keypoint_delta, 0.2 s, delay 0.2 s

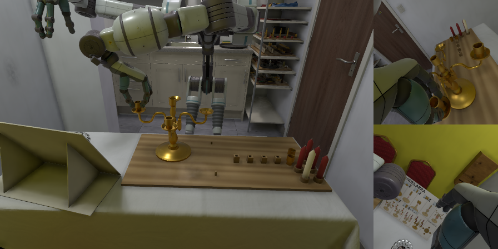R -469 79 900, 0 100 0, -16 0 -99, 119, tips 21 -14 152, 30 130 154, 6 130 155. L -189 328 820, 4 100 0, -96 4 -29, 18, tips 21 -39 153, 34 -76 154, 9 -78 155. Base. Camera 565, 1 46 89, 100 -1 0

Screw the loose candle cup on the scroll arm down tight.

R500500500i500500500m500500500 L501500500495500498502500502t500501500i499499500m500499500 B500500500
